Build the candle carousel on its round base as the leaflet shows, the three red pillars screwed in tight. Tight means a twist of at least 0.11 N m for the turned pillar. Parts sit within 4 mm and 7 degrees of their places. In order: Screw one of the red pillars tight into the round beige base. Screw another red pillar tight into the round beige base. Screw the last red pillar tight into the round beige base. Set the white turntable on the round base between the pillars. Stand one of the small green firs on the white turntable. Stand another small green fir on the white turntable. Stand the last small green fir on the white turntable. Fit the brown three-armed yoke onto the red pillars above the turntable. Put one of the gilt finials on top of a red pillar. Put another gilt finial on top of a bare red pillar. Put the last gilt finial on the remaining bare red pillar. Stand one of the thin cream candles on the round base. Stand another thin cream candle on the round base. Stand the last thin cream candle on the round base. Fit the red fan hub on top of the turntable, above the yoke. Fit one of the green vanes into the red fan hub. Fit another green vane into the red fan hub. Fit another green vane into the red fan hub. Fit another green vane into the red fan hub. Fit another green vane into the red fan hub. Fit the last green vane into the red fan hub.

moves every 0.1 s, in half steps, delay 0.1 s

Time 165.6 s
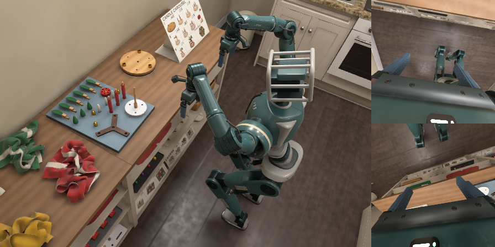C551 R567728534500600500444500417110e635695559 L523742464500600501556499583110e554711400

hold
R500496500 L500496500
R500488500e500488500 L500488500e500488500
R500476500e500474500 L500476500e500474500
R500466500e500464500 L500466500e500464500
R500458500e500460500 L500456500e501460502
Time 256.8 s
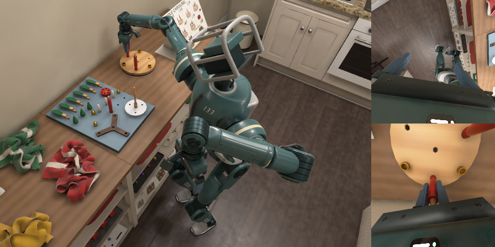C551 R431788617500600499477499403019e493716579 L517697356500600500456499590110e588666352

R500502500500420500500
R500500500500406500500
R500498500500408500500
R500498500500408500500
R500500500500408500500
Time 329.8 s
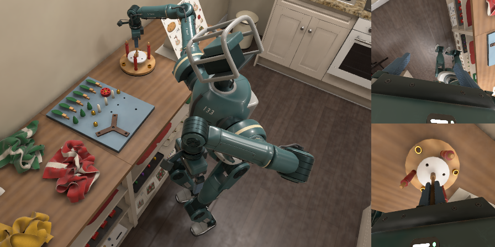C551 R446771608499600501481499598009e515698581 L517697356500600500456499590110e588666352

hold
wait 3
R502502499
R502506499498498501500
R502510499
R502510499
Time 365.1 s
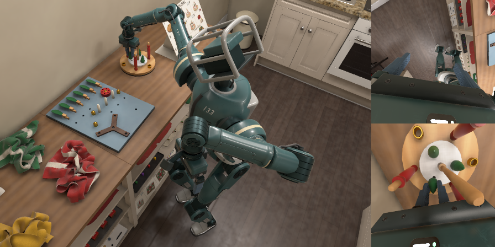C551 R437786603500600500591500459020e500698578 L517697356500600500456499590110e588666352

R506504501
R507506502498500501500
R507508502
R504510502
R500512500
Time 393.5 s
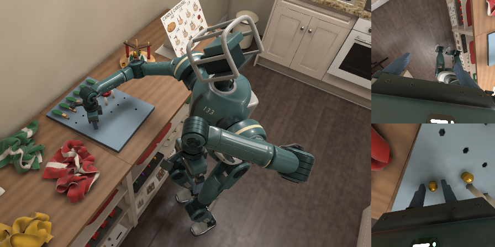C551 R408800479500600500473500596040e458752536 L517697356500600500456499590110e588666352

R500500500
hold
R500500500500500500460
hold
hold
hold
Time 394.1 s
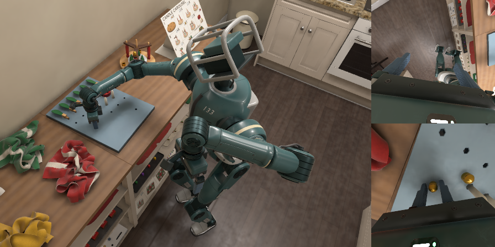C551 R408800479500600500473500596026e458752536 L517697356500600500456499590110e588666352

hold
hold
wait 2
R501478502
R504456509
R514446537
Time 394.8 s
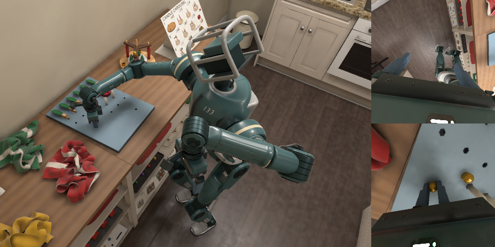C551 R408798479500600500473500596019e458752536 L517697356500600500456499590110e588666352

R526446566500498500500
R533454582499496498500
R536464590500496497500
R537472592
R538474593500498497500
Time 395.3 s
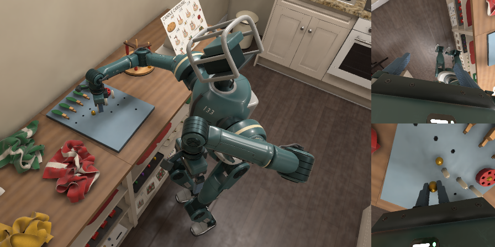C551 R415785497499600499470501596019e464744553 L517697356500600500456499590110e588666352

R538476593499496498500
R538476593500496500500
R538476593
R537474594502498499500
R536474593499496498500
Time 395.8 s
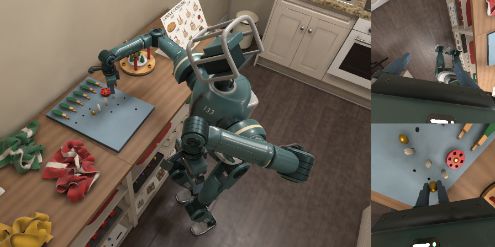C551 R426778522499600500468500595019e482726573 L517697356500600501456499590110e588666352

R537476592e576408526
R538476593500498500500
R537474594500498500500
R537474594500496500500
R537476594
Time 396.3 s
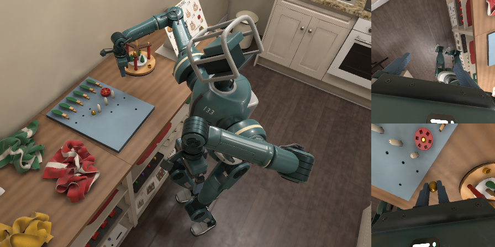C551 R436771548500600499465501594019e503701580 L517697356500600500456499590110e588666352

R537476592502498499500
R537476592502498499500
R536474593500496500500
R537474594e544494500
R538476593502498499500e540500501
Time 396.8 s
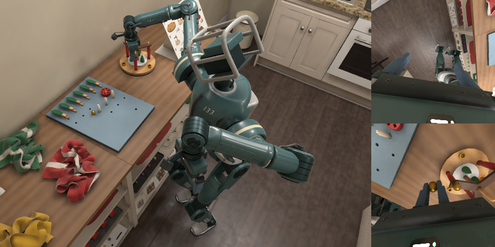C551 R446765574499600499462500593019e520692580 L517697356500600501456499590110e588666352

R537478592502496499500
R536476593
R537478594500498500500
R538488593500496500500
R536504590
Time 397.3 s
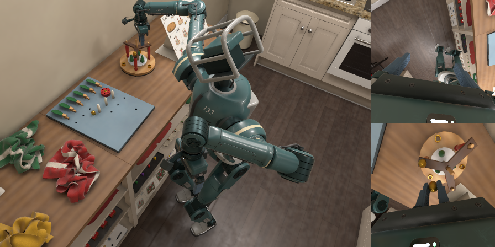C551 R457758601500600499460501591019e528692579 L517697356500600501456499590110e588666352

R528532569502498499500
R517552544502498499500
R507546522
R502528506
R500512500
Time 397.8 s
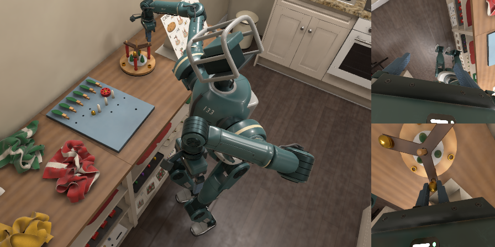C551 R463766617500600499458501591019e528696581 L517697356500600500456499590110e588666352

hold
R499500498
hold
R500500500
hold
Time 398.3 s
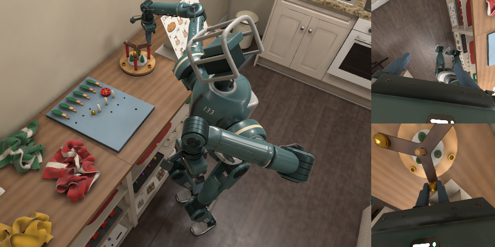C551 R463768617500600500458500591019e528697581 L517697356500600500456499590110e588666352

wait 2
R500502500500498500500
R500506500500498503500
R500510500500498503500
R501512502
R501512502
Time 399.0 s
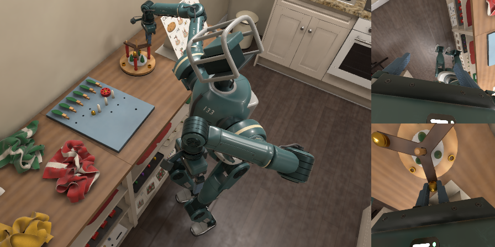C551 R463769617499600499456500590019e529697581 L517697356500600500456499590110e588666352

R500510500
R500510500
R500510500
R500508500
hold
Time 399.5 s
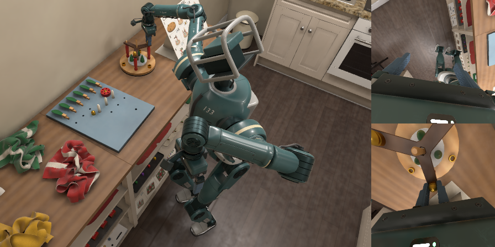C551 R463772617499600499456500590019e528698582 L517697356500600500456499590110e588666352

hold
hold
R500500500500500500520
hold
hold
hold
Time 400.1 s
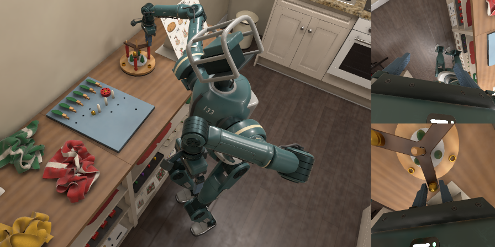C551 R463772617499600500456500590034e528698582 L517697356500600500456499590110e588666352

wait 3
R500498500
R500488500
R500468500
R497444492e508490497
R488422477500498500500e507480492
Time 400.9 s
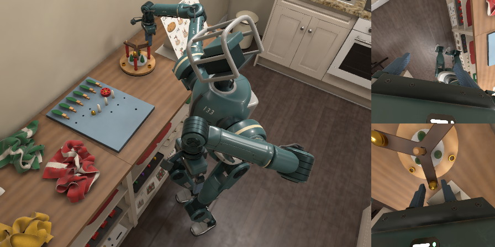C551 R463769617499600500456500590039e529697581 L517697356500600500456499590110e588666352

R477424455500496500500
R464452430499494498500
R454482417499492498500
R452506411500492500500
R453520408500494500500
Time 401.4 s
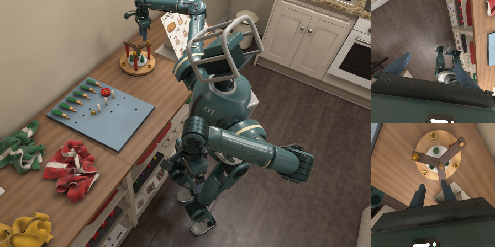C551 R456754602499600499452500588039e528692579 L517697356500600500456499590110e588666352

R453524408500494500500
R451524409500492500500e459514505
R451526409500492500500e453522507
R453526408497492500500
R453524408498492501500
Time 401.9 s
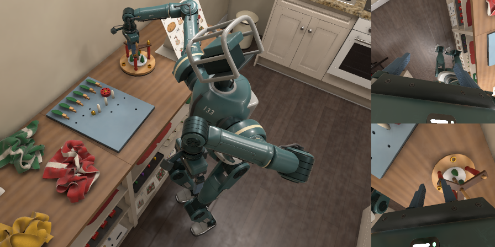C551 R442760577500600500446499584039e517694580 L517697356500600500456499590110e588666352

R451524409500492500500
R452524411500494500500
R454526410500494500500
R453526408500492500500
R451524409500492500500
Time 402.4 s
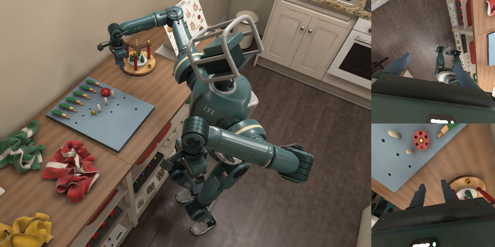C551 R429767552500600500441500581039e499704580 L517697356500600500456499590110e588666352

R452524411500492500500
R452526411498492501500
R451524409498494501500e422596441
R453524408501494502500e428578431
R453526408501492502500e432562424
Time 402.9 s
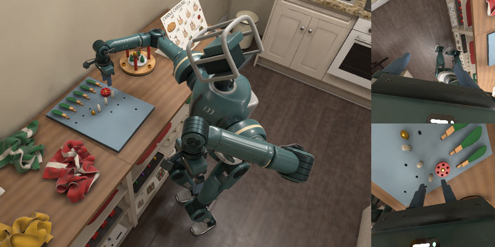C551 R416774527501600499436501576039e477731569 L517697356499600500456499590110e588666352

R452530411500492500500
R454534413500492500500
R458544422501492502500
R468556439501494502500
R480556463498496501500
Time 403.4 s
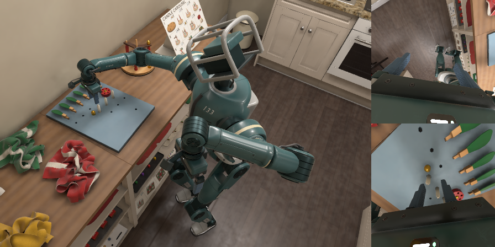C551 R403783502501600500430500571039e461745548 L517697356500600500456499590110e588666352

R492542486
R499524498
hold
hold
hold
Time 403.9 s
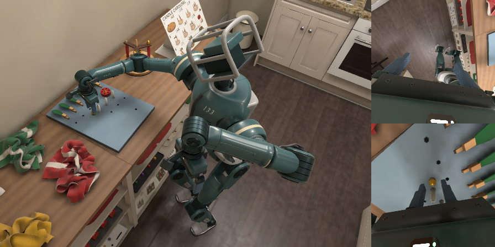C551 R401792497500600500429500570039e460748543 L517697356500600500456499590110e588666352

hold
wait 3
R504508502
R507518502500498500500
R506526501
R502530499
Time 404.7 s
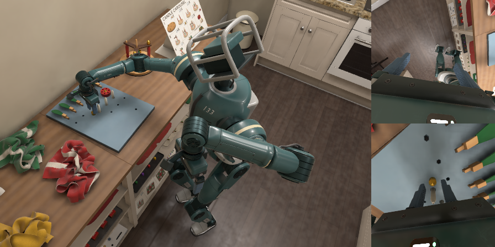C551 R402794498500600500428500570039e460749544 L517697356500600500456499590110e588666352

R500528500
R500524500
R500514500
hold
hold
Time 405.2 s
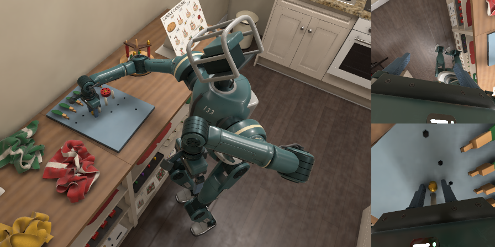C551 R402800498500600500428500570039e461751544 L517697356500600500456499590110e588666352

R500500500500500500460
hold
hold
hold
hold
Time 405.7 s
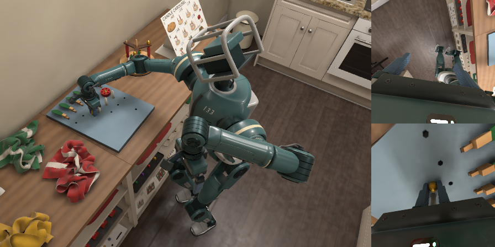C551 R402800498500600500428500570020e461751544 L517697356500600500456499590110e588666352

hold
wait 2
R500476500
R500448500
R501422502
R501410509502498499500
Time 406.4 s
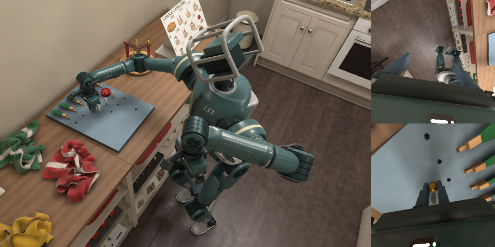C551 R402793498500600500428500570020e461749544 L517697356500600500456499590110e588666352

R508420539502486499500
R517442571500474500500
R523464592500468500500
R525480598500466500500
R524486601499466498500
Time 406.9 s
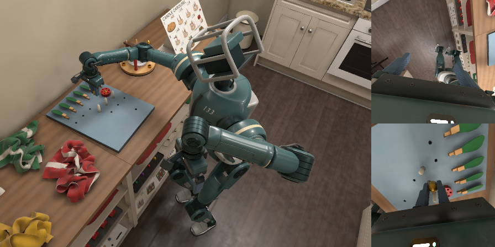C551 R406776514499600500416499554020e464740555 L517697356500600500456499590110e588666352

R525486603500468497500
R524484601502468499500
R524484601500466500500
R524484601500466500500
R524484604500468500500
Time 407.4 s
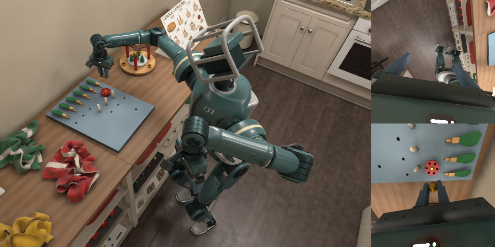C551 R413772543500600500403500524020e480727572 L517697356500600501456499590110e588666352

R524484604500468497500
R524484601502466499500
R524484601500466500500
R525484603500466500500
R525484603500466500500
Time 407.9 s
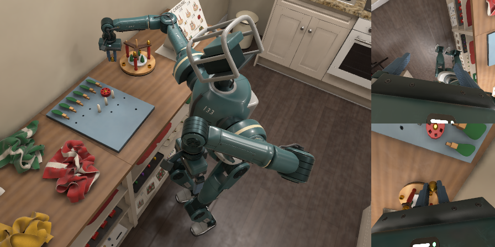C551 R419768571500600500400500493020e493711579 L517697356500600501456499590110e588666352

R523484602500466500500
R523484602502466499500
R524484604502466499500
R525484603500466500500
R523488600500468500500
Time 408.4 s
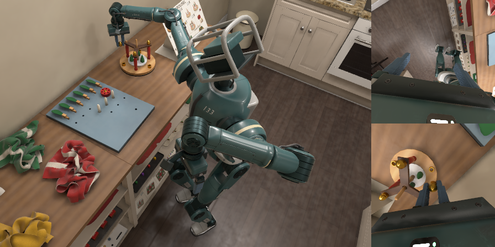C551 R426763600500600500408500461020e499705580 L517697356499600501456499590110e588666352

R519504587502470499500
R515520568502474499500
R508526539503484500500
R504522512
R500512500
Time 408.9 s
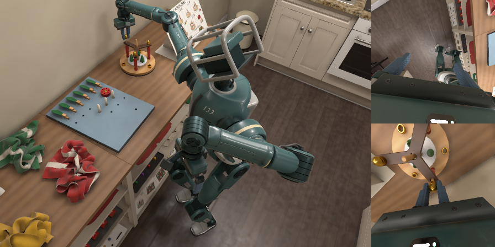C551 R430767618499600500418500442020e496709579 L517697356499600500456499590110e588666352

hold
hold
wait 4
R500504500
R502508499497498500500
R502510499
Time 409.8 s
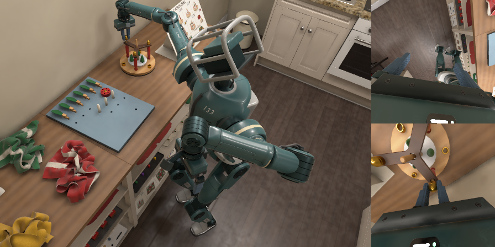C551 R430768618499600501418500442020e496709580 L517697356500600500456499590110e588666352

R502510499499500498500
R502512499
R500512500
R500510500
R500512500
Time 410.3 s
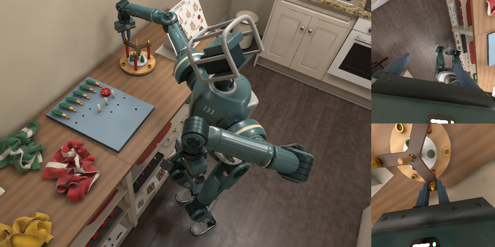C551 R431771617500600499419500442020e495710579 L517697356500600500456499590110e588666352

R500514500
R502510499
hold
hold
R500502500499500498514
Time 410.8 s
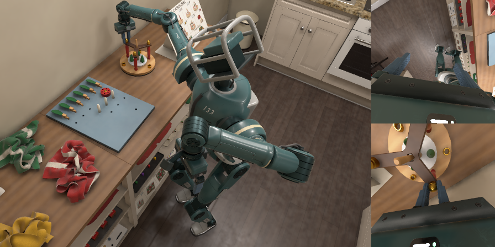C551 R431773618500600499419499442020e495710579 L517697356500600500456499590110e588666352

hold
R500500500
hold
hold
hold
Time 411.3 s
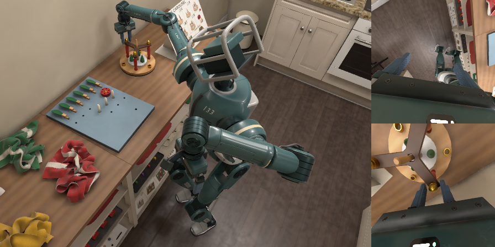C551 R431773617500600499419500442034e495711579 L517697356500600500456499590110e588666352

R502492499
R500470497500498500500
R498456484500496500500
R494460448500494500500
R490476415500490500500e536476506
R491496400500488500500
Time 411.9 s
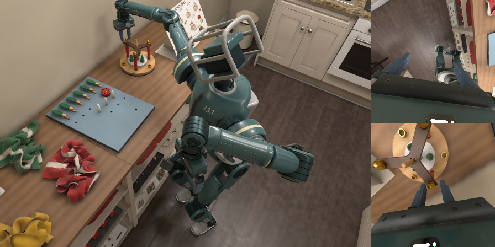C551 R430765612500600499420500440034e498707580 L517697356500600500456499590110e588666352

R489510394500490500500
R489518394500490500500
R488520395497488500500
R489520397497488500500
R488520395498488501500
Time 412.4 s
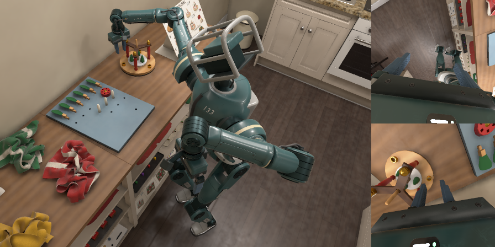C551 R427767584500600500427500431034e502704580 L517697356500600500456499590110e588666352

R489520394500488500500
R491520395499490498500
R489520397499490498500
R489520397500488500500
R489522397498488501500
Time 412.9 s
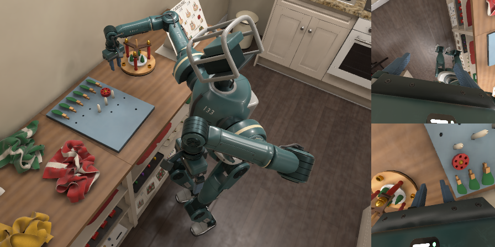C551 R424772555501600500435500424034e495710579 L517697356500600500456499590110e588666352

R490526401498488501500
R490534415500490500500
R493538436500492500500
R495534466
R499524491
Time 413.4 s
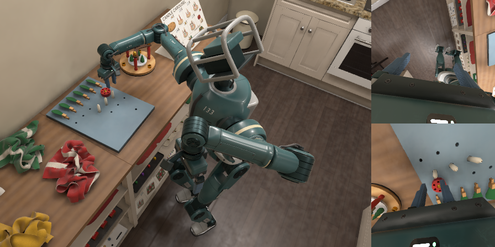C551 R421780530500600500443500418034e483725574 L517697356500600500456499590110e588666352

R501512502
hold
hold
hold
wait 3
R502506499
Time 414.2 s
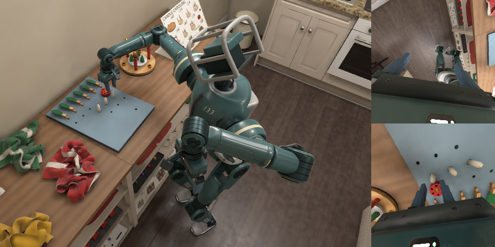C551 R421784529500600500443500418034e482726574 L517697356500600500456499590110e588666352

R503514498
R502532499
R500546500
R501546502
R500536500
